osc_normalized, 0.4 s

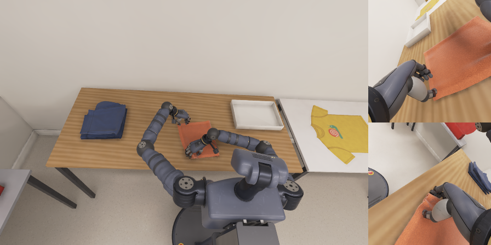R 401 136 20, 2 -5 -100, -29 95 -6, 48, tips 16 26 125, 21 85 127, 4 93 126, -12 95 121, -28 95 107. L 626 223 62, 1 -5 -100, -29 96 -5, 32, tips 15 -23 124, 21 -70 125, 4 -71 125, -13 -71 121, -28 -72 109. Base. Camera -177 284 1152, 60 -5 -80, 1 -100 7

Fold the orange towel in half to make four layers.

[-0.005, 0.031, 0.001, 0.004, 0.001, 0.001, 0.30, -0.008, -0.026, 0.003, 0.000, -0.032, -0.009, 0.000, -0.060, 0.003, 0.000, -0.121, 0.000, 0.000, -0.116, 0.006, 0.000, 0.000, 0.000, 0.000, 0.000, 0.000, 0.33, 0.000, 0.000, 0.000, 0.000, 0.000, 0.000, 0.000, 0.000, 0.000, 0.000, 0.000, 0.000, 0.000, 0.000, 0.000, 0.000, 0.000, 0.000]
